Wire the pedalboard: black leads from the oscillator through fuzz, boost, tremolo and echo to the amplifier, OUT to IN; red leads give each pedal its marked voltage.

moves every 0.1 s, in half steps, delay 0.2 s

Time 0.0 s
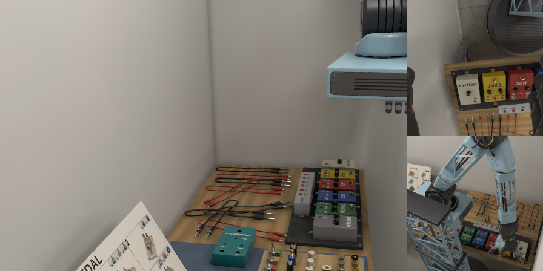C515 R668603694500600500458500409152t500408676i530590678m500590678r470590678e643422677

hold
Ri500503499r500503499
Ri500513494r500513494
Ri500520490r500520490
Ri500528482r500528482
Ri500522485r500522485
Ri500515489r500515489
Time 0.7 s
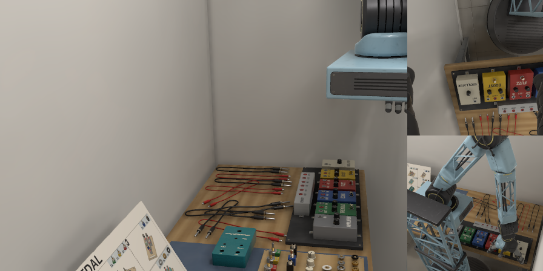C515 R668603694500600500458500409152t500408676i530605671m500590678r470605671e643422677

Ri500507494r500507494
hold
Ri500501498r500501498
Ri500505496r500505496 B497500500
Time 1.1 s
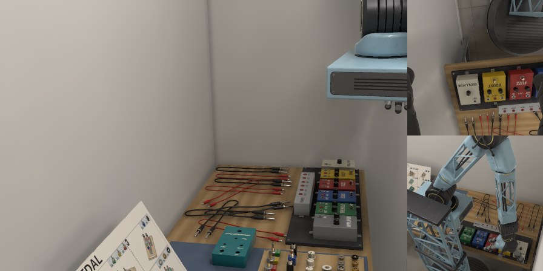C515 R668603694500600500458500409152t500407676i530623659m500590678r470623659e642422677

Ri500505496r500505496 B489500500
B477500500
Ri500502498r500502498 B466500500
B456500500
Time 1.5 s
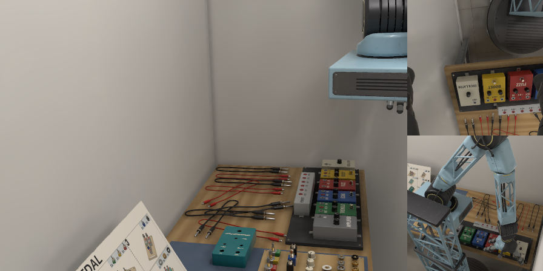C515 R670603692500600500458500409152t500407676i530624658m500590678r470624658e644422676

B448500500
B442500501
B437500501
B435500500
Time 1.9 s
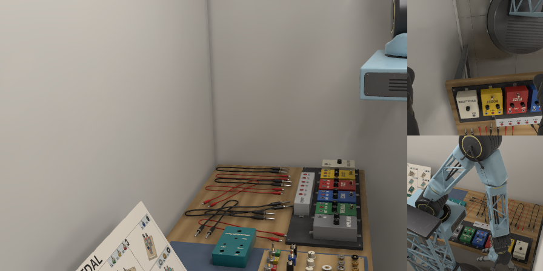C515 R689603684500600500458500409152t500407676i530624657m500590678r470624657e661422669

B434500500
B436500500
B440500501
B446500500
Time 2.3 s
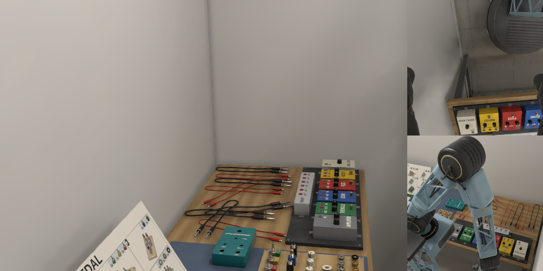C515 R715603672500600500458500409152t500407676i530624657m500590678r470624657e686422657

B454500500
B463500500
B473500500
B484500500
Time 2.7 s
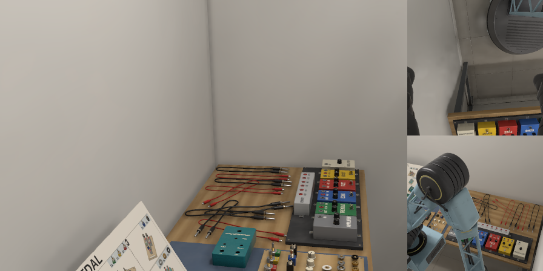C515 R736603663500600500458500409152t500407676i530624657m500590678r470624657e708422647

hold
hold
hold
hold
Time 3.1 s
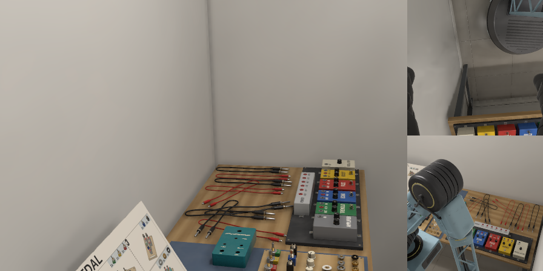C515 R741603661500600500458500409152t500407676i530624657m500590678r470624657e716422644

hold
hold
hold
hold
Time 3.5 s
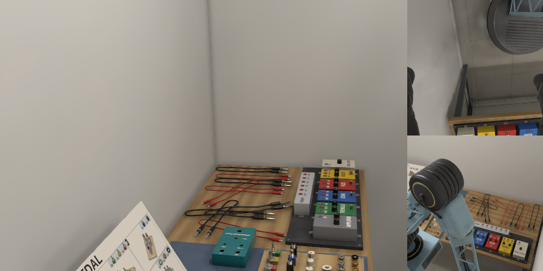C515 R741603661500600500458500409152t500407676i530624657m500590678r470624657e715422644

hold
R476494506t500503500m500498500
R451488512500498500500t500505500m500495500
R431482516500496500500e442486491
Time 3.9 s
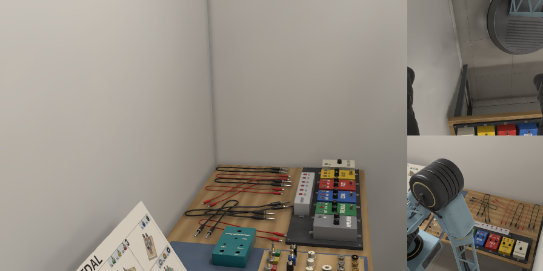C515 R740602661500600500458500409152t500407676i530624657m500590678r470624657e715422644

R423480519500496500500t500504500m500496500e434484488
R422480521t500504500m500496500
R422480521500496500500m500496500
R422482520t500503500m500496500
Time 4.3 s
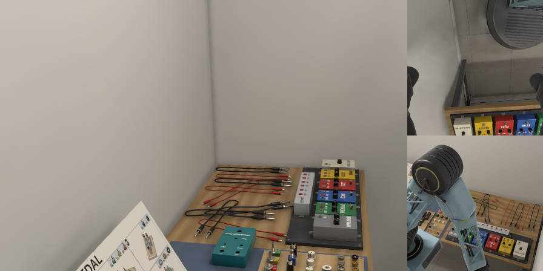C515 R725599664500600500460500408148t500413676i530624657m500584679r470624657e703419643

R423482517500496500500t500503499m500496499
R423480519m500496499
R422480521500496500500t500503500m500496500
R422480520t500503500m500495500
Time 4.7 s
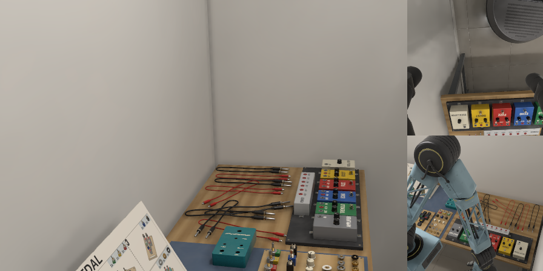C515 R708594669501600500462500407137t500418676i530625657m500578678r470624657e686417639

R422480520500496500500t500504500m500495500e448492468
R420480520503496501500t500504500m500495500e451492466
R415478520t500503500m500495500e447494466
R408476523500496500500t500503500m500495500e444496465
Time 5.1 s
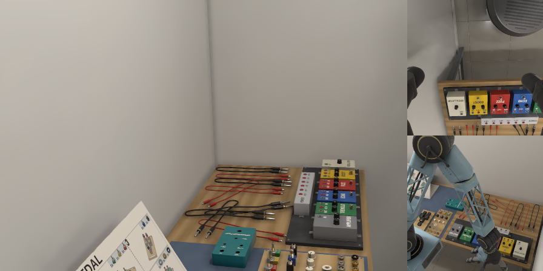C515 R691590673501600500465500406128t500421676i530625657m500573678r470624657e671415633

R404476525500494500500t500503500m500495500e443500463
R402476525t500504500m500495500e445502462
R402474524500496500500t500504500m500495500e449502465
R402474524500496500500t500504500m500495500
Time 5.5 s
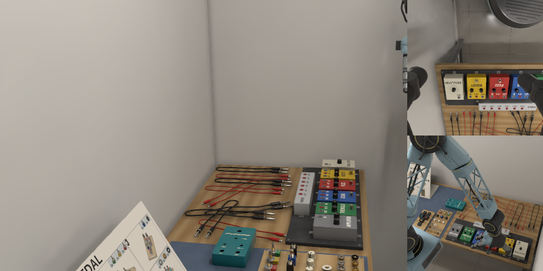C515 R671585678501600501468501405119t500425676i530625657m500567678r470625657e658415625

R400476524501496502500t500504499m500495500
R400476526501496502500t500504499m500495500
R402476525502494499500t500504500m500495500
R402476524t500504500m500495500
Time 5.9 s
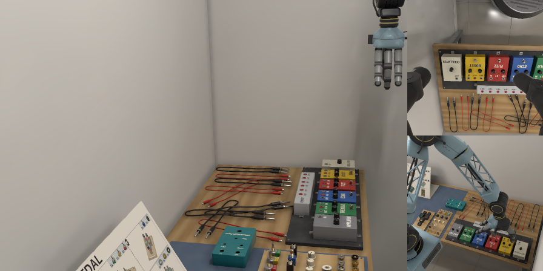C515 R649579684501600501470501405109t500430676i530625657m500561678r470625657e647416617

R400474524501496502500t500505500m500495500e467510483
R400474526501496502500t500505500m500495500e471512488
R402476525501496502500t500505500m500495500e456520482
R402476524501494502500t500505500m500495500e436530472
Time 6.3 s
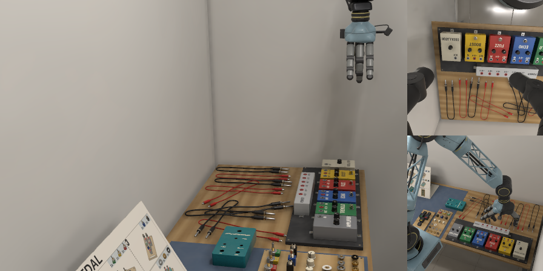C515 R627574689501600501473501404098t500434676i530625657m500556678r470625657e637418612

R399476522t500505500m500495500e435534475
R400476524502496499500t500505500m500495500e435538475
R403474527502496499500t500505500m500495499e442538481
R402476524501494502500t500504500m500495497
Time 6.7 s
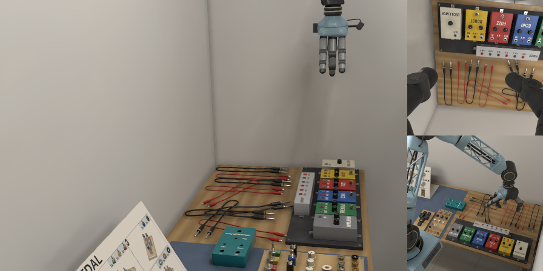C515 R606569694501600501476502403088t500439676i530625657m500550678r470625657e625425607

R402476524t500504500m500495495
R404476525501496502500t500505500m500495492
R402476525502496499500t500505500m500495492
R403476523503496501500t500505500m500496492
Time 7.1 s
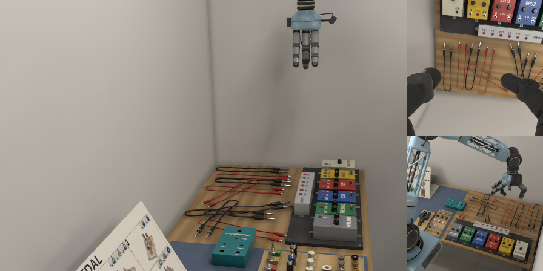C515 R584563700501600502479502402077t500443676i530625657m500543674r470625657e614432605

R413478521501496502500t500505500m500495492
R432482518501496502500t500505499m500495493e483526516
R448488515t500505497m500495495e488518514
R467492509501498502500t500505496m500496498
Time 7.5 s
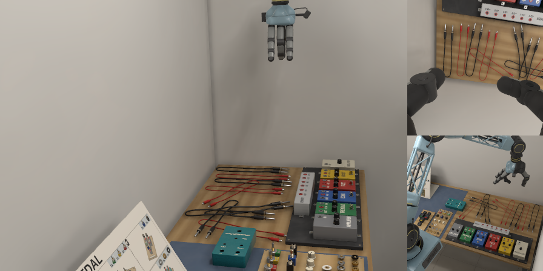C515 R564558705501600502482502402064t500449676i530625657m500536664r470625657e606441607

R488496503t500505493m500496499
Rt500504494m500495500
Rt500506491m500495500
Rt500506490m500495500
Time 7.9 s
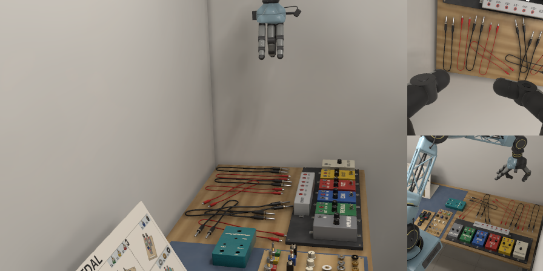C515 R558557707501600502483502401052t500456670i530625657m500531660r470625657e604444609

Rt500505491m500495500
R500504500t500503494m500495500
R500508500t500503498m500495500e500510500
R500516500t500503500m500495500e502518499
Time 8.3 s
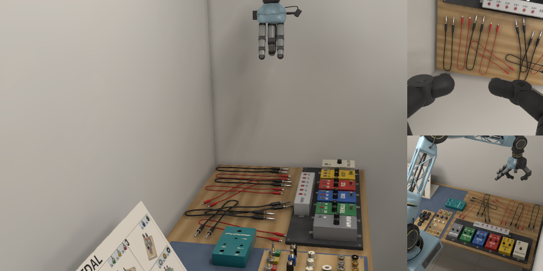C515 R558557707500600503483503401039t500463659i530625657m500525660r470625657e605444609

R500522500t500503501m500495500e502524499
R500526500m500495500e500528500
R500532500t500504500m500495500e500534500
R500540500t500507500m500495500e500540500
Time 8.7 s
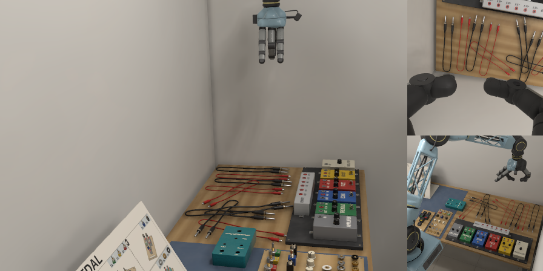C515 R558561707500600503483503401030t500466658i530625657m500520660r470625657e605447609

R500546500t500507500m500495500e500544500
R500550500t500507500e498546501
R500550500t500506500e498544501
R500546500t500506499e498542501
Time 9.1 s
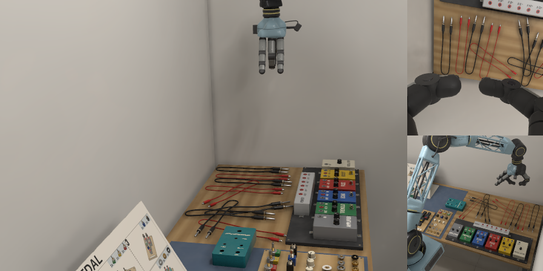C515 R558570707500600503483503401019t500472658i530625657m500514660r470625657e605456609

R502540499t500506499e500540500
R502538499t500506499e502540499
R500540500t500505500e500542500
R500542500t500505500e500542500
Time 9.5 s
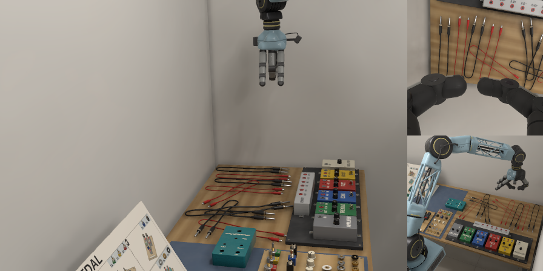C515 R558580707500600502483503401011t500478658i530625657m500513660r470625657e604465609

R500542500t500500499m500499500e500542500
R500542500t500501499i500497502m500496498r500497502e500542500
R500540500t500502498i500493506m500495497r500493506e500542500
R500542500t500501500i500501499m500501500r500501499e500542500
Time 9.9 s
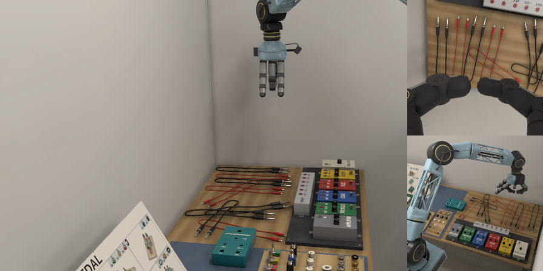C515 R558589707500600503483503401007t500482658i530624657m500512660r470624657e604474609

R500540500m500502501e500542500
R500542500t500502501m500503502e500542500
R500542500e500542500
R500540500e500542500
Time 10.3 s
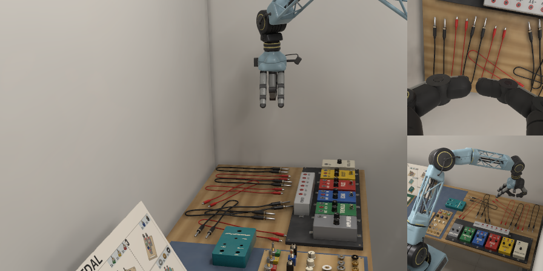C515 R558599707500600503483503401005t500483657i530623658m500511659r470623658e604484609

R500542500e500542500
R500542500e500542500
R500540500e500540500
R500538500e500538500
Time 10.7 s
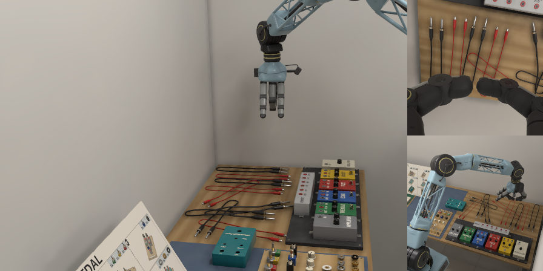C515 R558608707500600503483503401004t500485658i530624657m500512660r470624657e604493609

R502538499e500538500
R502538499e500540500
R500540500e500542500
R500540500e500542500
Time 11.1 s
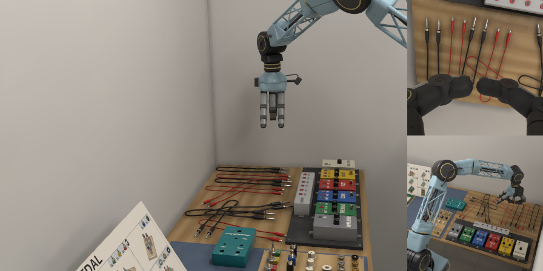C515 R558617707500600502483503401003t500485658i530624657m500512660r470624657e604502609

R500542500e500542500
R500542500e500542500
R500542500e500542500
R501540502e500542500
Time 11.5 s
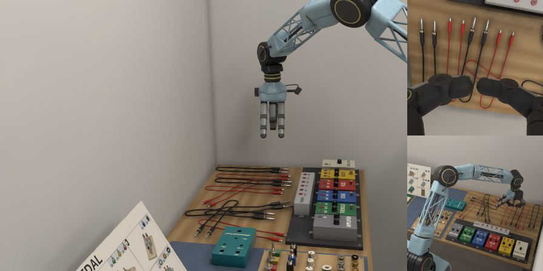C515 R558626707500600503483503401003t500485658i530624657m500512660r470624657e604511609

R500540500e500540500
R500538500e500538500
R500538500e500538500
R500538500e500538500
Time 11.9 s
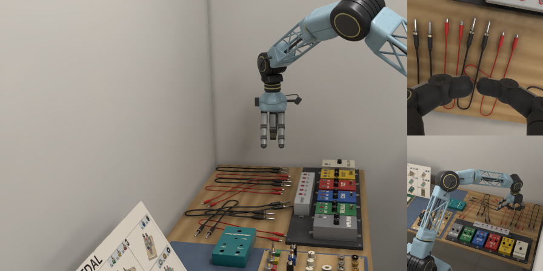C515 R558635707500600502483503401003t500485658i530624657m500512660r470624657e604520609

R500538500e500538500
R500536500e502538499
R502540499e500540500
R502540499e500540500
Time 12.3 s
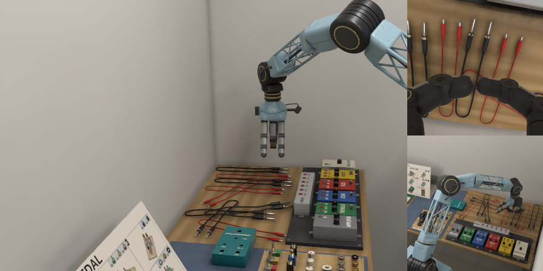C515 R558643707500600503483503401003t500485658i530624657m500512660r470624657e604528609

R500538500e500540500
R500532500e502538499
R500526500e504534498
R500520500e502524499
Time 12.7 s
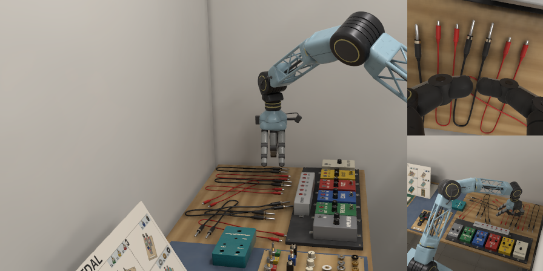C515 R558651707500600502483503401003t500485658i530624657m500512660r470624657e604537609

R500514500e500514500
hold
hold
hold
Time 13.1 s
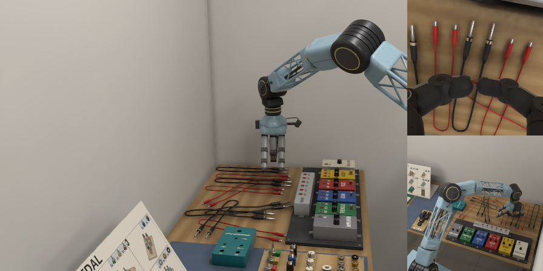C515 R558655707500600503483503401003t500485658i530624657m500512660r470624657e605542609

hold
R512494523500504500500
R524484548498508501500
R533478564496510502500
R534478566497510499500
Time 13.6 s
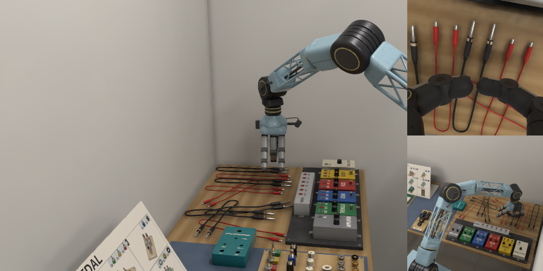C515 R559655708500600503482503402003t500485658i530624657m500512660r470624657e605543610

R529480555497510499500
R522486543498508501500
R514492524
hold
